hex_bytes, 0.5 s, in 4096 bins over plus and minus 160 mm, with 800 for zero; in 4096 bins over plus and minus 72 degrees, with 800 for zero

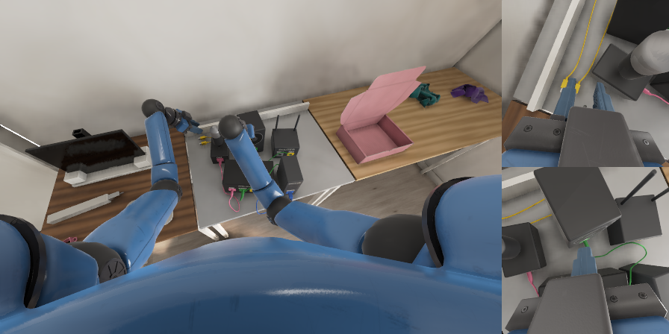R -14 574 477, 22 83 52, 97 -25 -1, 0. L -260 618 568, 45 82 35, 49 11 -87, 31. Base. Camera 780, 0 87 49, 100 0 0

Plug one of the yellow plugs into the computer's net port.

6DBB68C027ED78182CFFF4FD791AB28156AA927AB9800800800
